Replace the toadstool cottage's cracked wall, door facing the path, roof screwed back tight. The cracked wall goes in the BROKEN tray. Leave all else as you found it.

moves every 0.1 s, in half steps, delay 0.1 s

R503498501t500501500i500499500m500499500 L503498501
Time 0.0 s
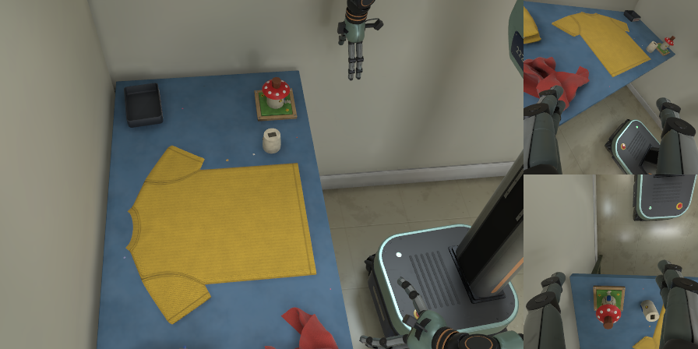C555 R566782556500600500519500402126t500425646i512574647m488574647e637707590 L570781359447560560554469578126t500575645i512426647m488426647e676733346

R507500496500514500500t500509500i500491500m500491500 L513500508497498499500
R512500490500536500500t500512500i500488500m500488500 L527500523494496499500
R520502480500564500500t500511500i500489500m500489500 L549502542490492499500
R527504473500588500500t500508499i500490499m500490499 L568502561486488500500
R534506468500602500500t500507500i500489500m500489500 L580502572483486499500
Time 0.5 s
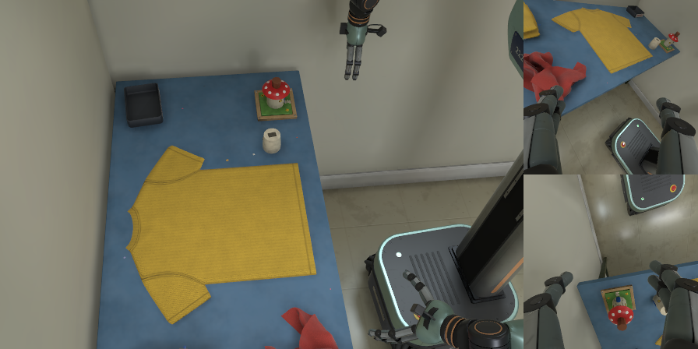C555 R569783554500600500488500401107t500437646i512561647m488561647e638707590 L576782365446564555550472582126t500575645i512426647m488426647e683731345

R535504465500610500500t500506500i500489500m500489500 L585502579483486499500
R533506467500610500500t500506500i500488500m500488500 L576502572484486501500
R530506466500612500500t500507500i500489500m500489500 L570502567487488502500
R530506466500610500500t500508500i500489500m500489500 L553500552489490502500
R532506465500612500500t500508500i500488500m500488500 L539500534494492502500
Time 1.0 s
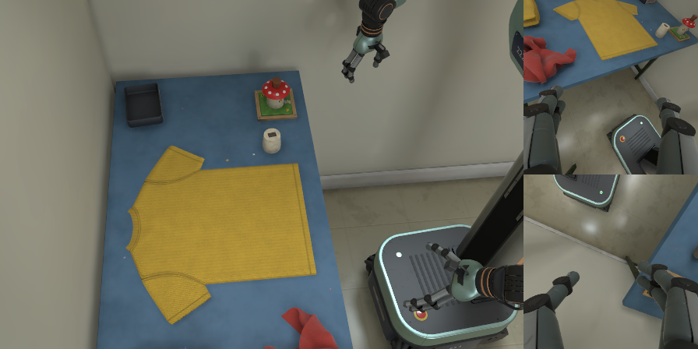C555 R577784545500600500412500453080t500447646i512544647m488544647e642712588 L595783383440570538540485591126t500575645i512426647m488426647e704721346

R534506464500612500500t500509500i500488500m500488500 L522500519496496501500
R532506465500610500500t500509500i500488500m500488500
R530506466500610500500t500509500i500495500m500495500
R530506466500610500500t500510500i500495500m500495500
R532506465500610500500t500512500i500496500m500496500 L502500499
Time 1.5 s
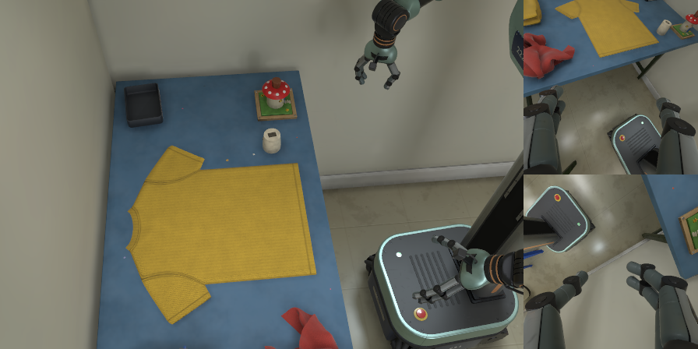C555 R585786536500600500412500548053t500460646i512530647m488530647e649721582 L598783386438571534537488592126t500575645i512426647m488426647e710722350

R532506465500610500500t500508500i500499500m500499500
R532506465500610500500t500509498i500491498m500491498
R532506465500610500500t500504500i500498500m500498500
R530506466500608500500t500509498i500493499m500493499
R528506470502600499500t500501501i500502501m500502501
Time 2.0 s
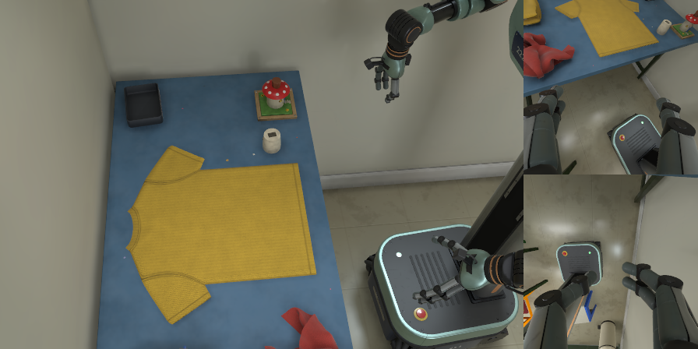C555 R593788527500600500489500599035t500472645i512524646m488524646e659732571 L599783386439571534537488592126t500575645i512426647m488426647e710721350

R522504476502580499500i500502500m500502500
R518504484500556500500
R509502492500532500500
R503500498t500499500
hold
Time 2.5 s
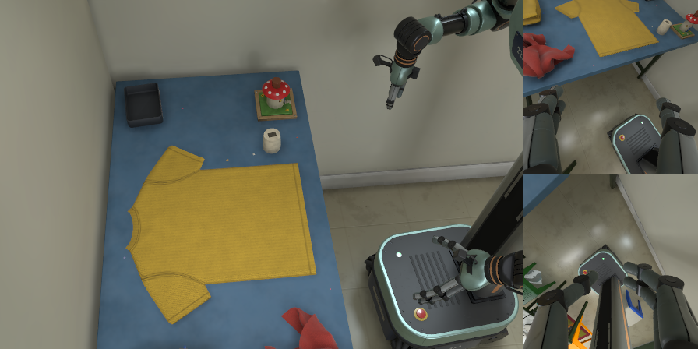C555 R597789523500600500542500591035t500473646i512526646m488526646e666739560 L599783386439571535537488592126t500575645i512426647m488426647e710721350

hold
B501500500
B506498498
B515496496
B526492493
B535490491
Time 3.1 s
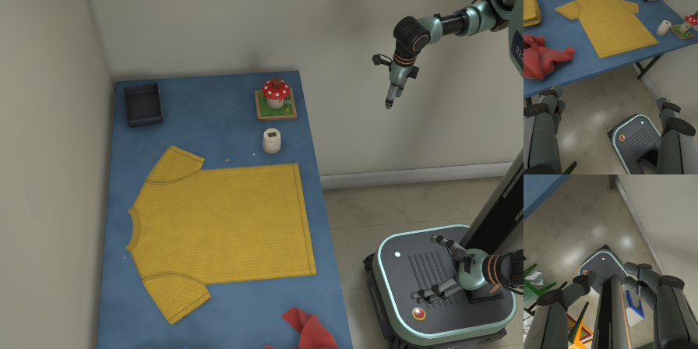C555 R596789523500600500542500591036t500473646i512526646m488526646e664739560 L597783386438571535538488592126t500575645i512426647m488426647e706721350

B545486488
B553484486
B560482484
B565481483
B568480482
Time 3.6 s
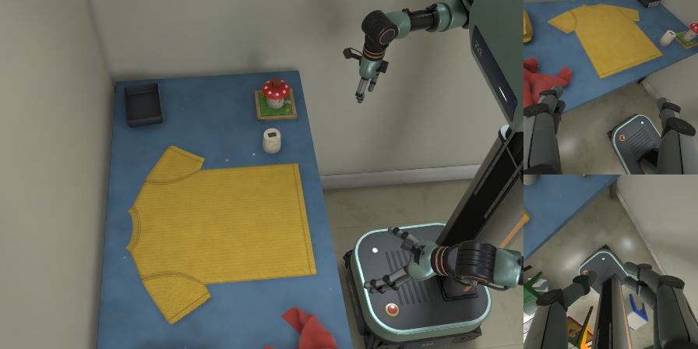C555 R574789529500600500546500589036t500473646i512526646m488526646e644739563 L569783393440571537542488590126t500575645i512426647m488426647e678721351

B570478481
B569479481
B567479481
B566480482
B560482484
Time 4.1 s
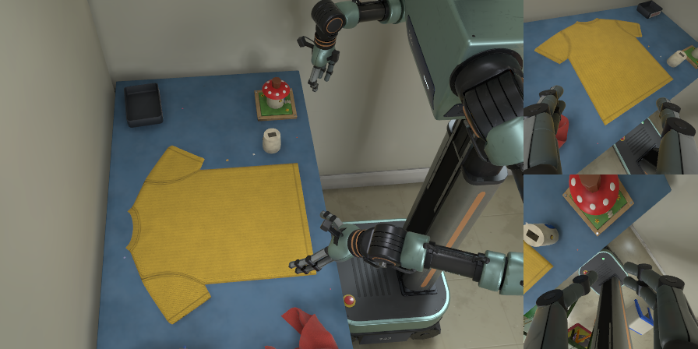C555 R542789540500600500551500586036t500473646i512526646m488526646e615739569 L528783404443571541548488587126t500575645i512426647m488426647e634721356

B554484486
B545487487
B537489490
B528492492
B517495495
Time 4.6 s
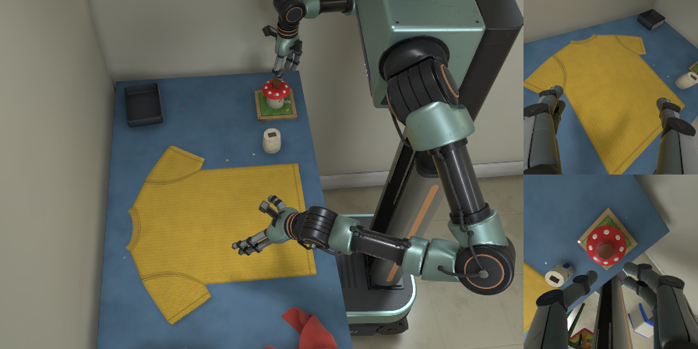C555 R518789550501600500556500583036t500473646i512526646m488526646e594739575 L498783415445571544552488585126t500575645i512426647m488426647e602721361

hold
hold
hold
hold
hold
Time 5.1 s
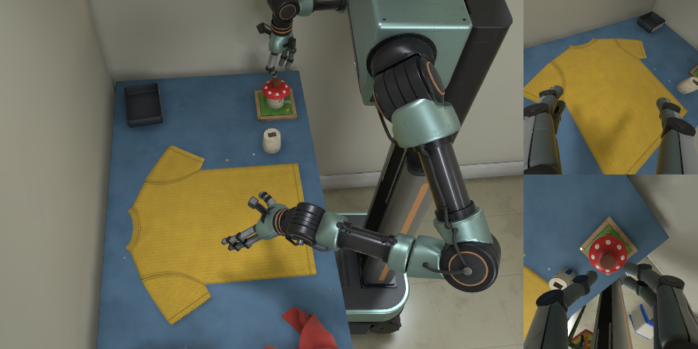C555 R516789551500600500556500583036t500473646i512526646m488526646e590739576 L494783417445571545553488584126t500575645i512426647m488426647e597721362

hold
hold
hold
hold
R500504500500518500500
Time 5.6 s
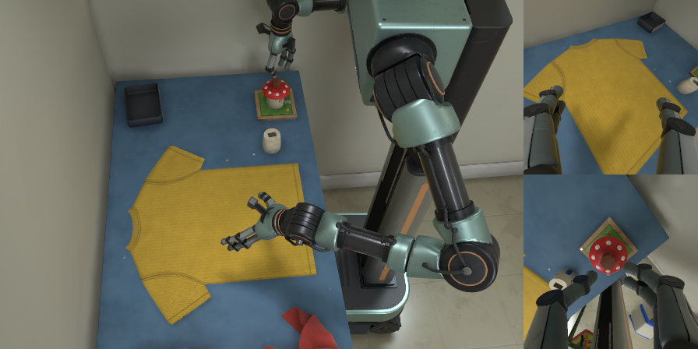C555 R515789552500600500556500583036t500473646i512526646m488526646e590739576 L493783417445571544553488584126t500575645i512426647m488426647e597721362

R496512501500536500500t500501499
R490522499500556500500t500501500i500499500m500499500
R490530499501564502500t500501500
R492542498501552502500
R497548499500528500500t500503500i500497500m500497500
